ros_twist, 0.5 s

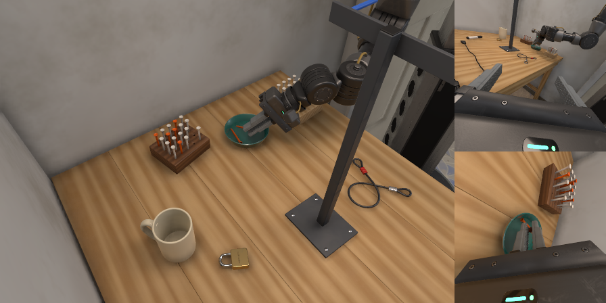R 357 -612 58, 22 -73 -65, 4 -65 76, 9. L 467 108 123, -9 -99 -7, -100 9 4, 110. Camera 983 -505 683, -64 -18 -75, -23 97 -3

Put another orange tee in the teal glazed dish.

right_twist: {linear: {x: 0.000, y: 0.003, z: -0.031}, angular: {x: -0.04, y: 0.37, z: 0.26}}
right_gripper: {position: 0.022}
left_twist: {linear: {x: 0.000, y: 0.000, z: 0.000}, angular: {x: 0.00, y: 0.00, z: 0.00}}
left_gripper: {position: 0.110}
